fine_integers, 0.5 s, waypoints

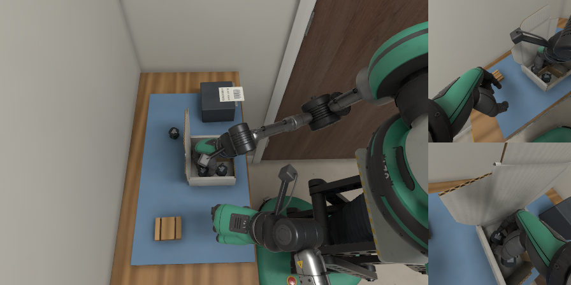R 481 -103 36, 7 30 -95, 70 -69 -17, 19, tips 15 23 124, 15 69 125, 7 45 63, -10 42 56, -22 42 51. L 401 64 159, -2 -25 -97, -100 9 0, 21, tips 15 -22 124, 15 -72 125, 6 -44 74, -10 -40 66, -22 -39 60. Base. Camera 437 240 799, 2 -50 -87, -100 -6 1
48149,-10286,3550,-26597,-10766,-2614,1886,1465,2309,12385,1532,6918,12510,686,4471,6280,-1017,4158,5630,-2195,4183,5057,40137,6433,15854,19793,-21758,2576,2069,1487,-2222,12430,1537,-7188,12528,641,-4394,7410,-1007,-4041,6591,-2168,-3899,5960,0,0,0

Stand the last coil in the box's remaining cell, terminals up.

47716,-11128,8596,-26370,-11226,-2568,2501,1471,1863,12387,1530,7531,12512,685,4244,7101,-1012,3853,6134,-2117,3955,5659,40136,6434,15856,19793,-21757,2577,2090,1476,-2240,12429,1449,-7143,12579,637,-4422,7358,-1011,-4043,6553,-2148,-3906,5897,1,-8,0
